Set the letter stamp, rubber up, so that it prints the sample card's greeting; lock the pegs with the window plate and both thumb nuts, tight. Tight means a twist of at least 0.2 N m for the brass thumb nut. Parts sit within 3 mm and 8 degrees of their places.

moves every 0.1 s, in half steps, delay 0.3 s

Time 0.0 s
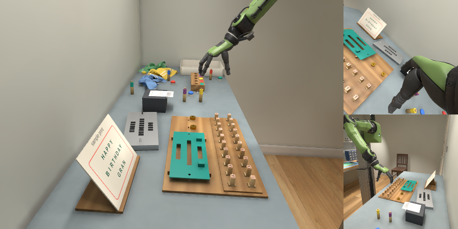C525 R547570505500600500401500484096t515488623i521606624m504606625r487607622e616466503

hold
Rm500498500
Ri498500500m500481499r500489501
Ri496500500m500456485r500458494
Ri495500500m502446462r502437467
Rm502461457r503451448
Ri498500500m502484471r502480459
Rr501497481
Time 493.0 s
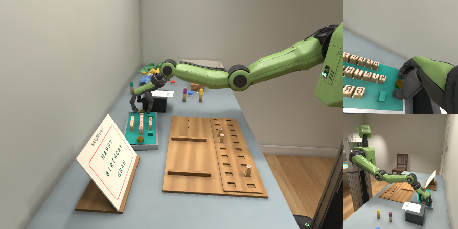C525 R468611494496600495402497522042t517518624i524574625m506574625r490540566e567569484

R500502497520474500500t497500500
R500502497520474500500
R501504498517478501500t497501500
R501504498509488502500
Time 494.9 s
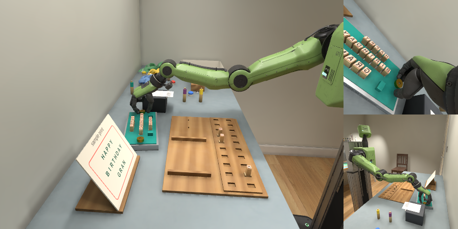C525 R468611494495598517401497490029t514521625i524564625m506565625r490540566e566569482

Rt501511498i499496499m500497498r500500498
Rt501513498i499494499m500495498r500500497
Ri499493498m500494498
Rt501511498i499492498m499493498r500501498
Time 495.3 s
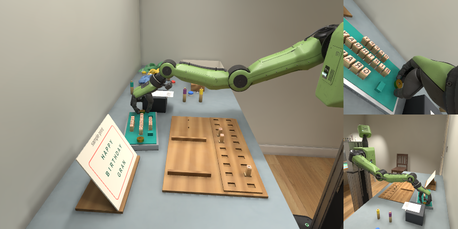C525 R468611494495598517401496490024t515522625i524562626m506561626r490540566e566569482

R502504501498502499500t501513497i499491497m499492497r500501498
R500504503491512498500t502515497
R499504504483522499500t502516496i499491497m500492496r500500498
R499504504480526500500
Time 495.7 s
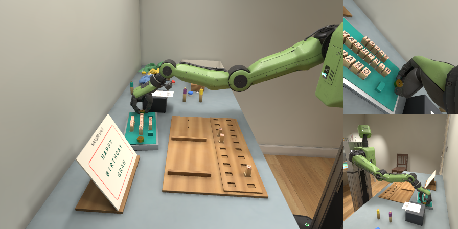C525 R468611494494598517401496490019t515526624i524561626m506560625r490540563e566569482

R500504503480526500500t504518495i498491497m500491496
R500504503480526500500t505519495i498490497m499490496
R500504503480528503500t506520494i497490497m499489496r500501499
R502504501479526504500t507521493i497489496
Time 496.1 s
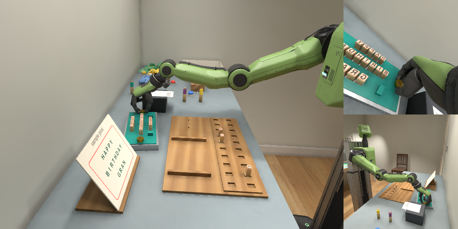C525 R468611494496600508400496503018t513527624i525560625m506560625r490541561e566568483

R500504500484522505500t509522493i497488496m500489495
R500504500490514503500
R500504500t509524492i498488495m500487494r500500499
hold
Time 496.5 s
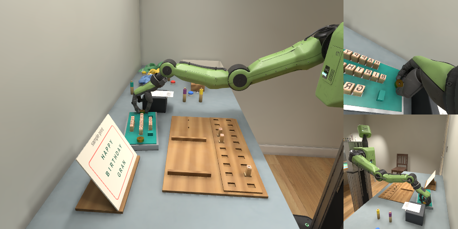C525 R468611494495600495402496522017t511528624i524559626m506560625r490542560e567569484

Rt507526491i497487495m499486494r500500499
Rt507527491i497487495
Rt508528490i497486494m499485493r500500499
Rt508529489i497485494
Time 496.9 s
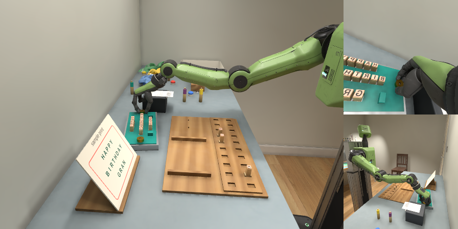C525 R468611494494599491404496527017t513527624i524559625m506560625r490542558e567570484

Rt508530489
Rt508531488i497484494m500484493r500501499
Rt509532487i497484493m500484492
Rt505520494i497490496m500490496
Rt500503499i499499499m499498499r500499501
Rt499499500i499501500m499501500
Rt500498500i500503500m500502500
Rt501497500i500504500m500503500
Rt501494500i500509500m500508500r500500501
Rt502489500i500512500m500514500r500499504
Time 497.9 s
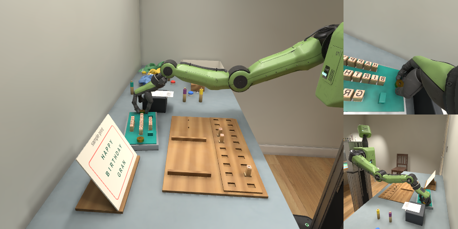C525 R468611494493599491404496528020t513526624i524560625m505561625r490542558e567570484

Rt502488501i499510500m501511500r500499505
Rt502490501m501505500r500499505
Rt502493501m501500500r500499504
hold
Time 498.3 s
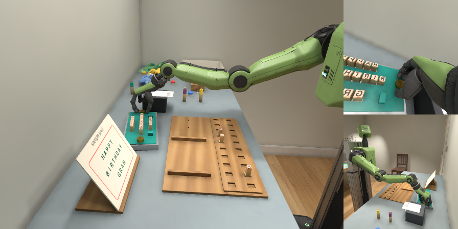C525 R468611494494599491404496528037t514520624i524571625m505572625r490541560e567570484

hold
Rr500500501
Rt501498500
hold
R500504500503496500500t501499500
R500502497510486497500t501500500
R500502497515478497500
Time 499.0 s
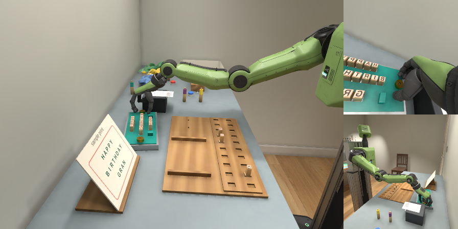C525 R468611494494599491404496528045t515515624i524574625m506574625r490540566e567570484

R500502497518476496500
R500502497520474497500t499501500
R500502497520474500500t498501501
R500502497520474500500
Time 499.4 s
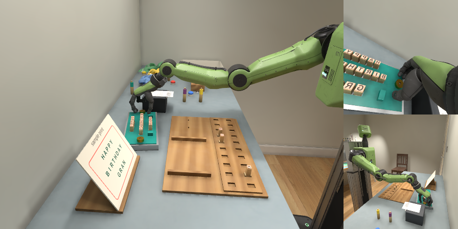C525 R468611494496600498401497517044t517515624i524574625m506574625r490540566e566568484

R500504497520474500500t497501500
R501504498517478501500t497501500
Rt497501500
R500504500t498501500
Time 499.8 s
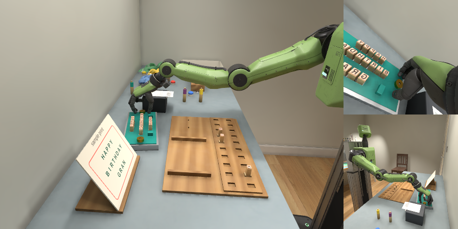C525 R468611494496599512400497497043t517516625i524574625m506574625r490540566e566568483

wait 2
Rt500506500i500495500m500495500
Rt501506500
Rt501506500i500495500m500495500
Rt501507500i500495500m500495500
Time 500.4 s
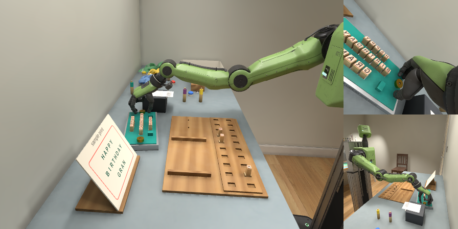C525 R468611494495598517401497490042t514517625i524574625m506574625r490540566e566569482

Ri500495500m500495500
Rt501502499i500495500m500495500
Rt501501499i500495500m500495500
Ri500497500m500495500
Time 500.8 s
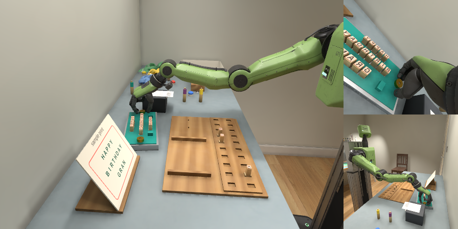C525 R468611494495598517401497490032t514521625i524568625m506568625r490540566e566569482

Ri500501500m500495500
Rt500504499i500498499m500499499
Rt502518496i499491497m499493496r500501498
Rt503529490i498485495m499487493r500500497
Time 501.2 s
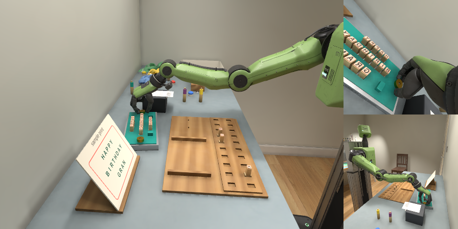C525 R468611494495598517401497490025t515523624i524563626m506562625r490540566e566569482

Rt504532488i497483494m499485493r500500497
Rm499485493r500500497
R500502500497504500500t504531488i497483494m499484493r500500497
R500502503490514500500r500500497
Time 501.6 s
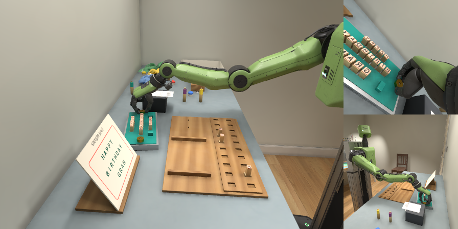C525 R468611494495598517401496490018t515527623i524561625m506560624r490541564e566569482

R499502504484522498500t506532487r500500497
R499502504481526498500
R499504504480526500500r500501497
R500504503480526503500
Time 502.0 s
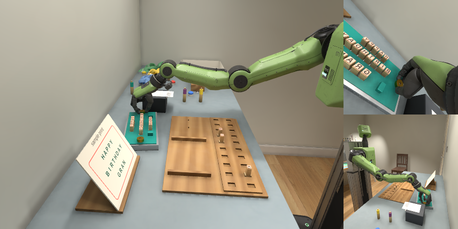C525 R468611493495599514400496494017t513528623i523560625m504560625r490540560e567569482

R500502503480526503500
R500504503480526503500t509531488i498483493r500501499
R499504502483524502500
R500502500490514503500t512531488r500502499
